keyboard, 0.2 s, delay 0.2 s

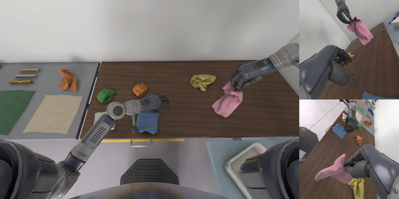R 382 419 328, 1 100 0, -100 1 7, 0, tips 13 43 124, 22 51 126, 2 50 125, -12 47 122, -27 49 109. L 63 548 294, 52 83 21, -77 56 -32, 36, tips 15 -22 124, 21 -72 125, 4 -72 125, -12 -73 122, -28 -74 109. Base. Head 0 57. Camera 1469, 0 84 54, 100 0 0

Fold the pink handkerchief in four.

R> a4 f6 s1 e2
